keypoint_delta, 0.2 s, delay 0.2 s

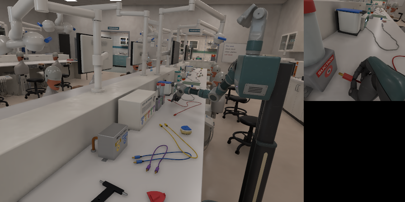R 222 493 1769, -50 86 14, 28 0 96, 0, tips 18 35 107, 19 53 108, 6 45 64, -10 42 57, -21 41 52. Base. Camera 1385, 2 27 96, 100 -6 0

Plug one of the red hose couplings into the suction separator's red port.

R484504504t500504499i500497498m500500502r500499502l501500501 B500500500
